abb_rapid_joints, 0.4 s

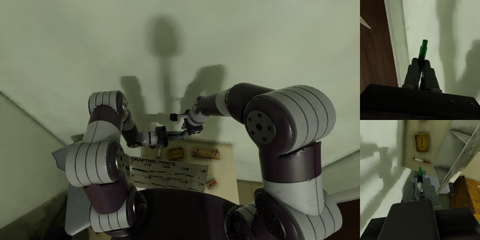R joints -28 8 22 107 21 28 76, 404 32 423, 18 28 -94, -88 -38 -28, 22. L joints 15 24 52 100 -85 -77 -11, 413 59 362, 36 -91 -21, 92 30 25, 12. Torso joints 864. Base. Camera 18 10 975, 63 8 -78, 13 -99 0
T_ROB_R: MoveAbsJ [-27.5,7.6,21.6,107.1,20.7,28.0,75.8], vmax, fine, tool0;
T_ROB_R: g_MoveTo 22.0;
T_ROB_L: MoveAbsJ [14.9,23.8,52.0,99.8,-84.5,-77.2,-10.6], vmax, fine, tool0;
T_ROB_L: g_MoveTo 11.6;
Set_torso [864.3];
Set_base [0.0,0.0,0.0];

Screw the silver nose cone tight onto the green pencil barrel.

T_ROB_R: MoveAbsJ [-24.7,4.7,19.9,108.3,13.5,30.3,73.8], vmax, fine, tool0;
T_ROB_L: MoveAbsJ [15.0,25.7,49.3,101.3,-84.7,-77.5,3.4], vmax, fine, tool0;
T_ROB_L: g_MoveTo 0.0;
Set_base [-0.1,0.0,0.0];
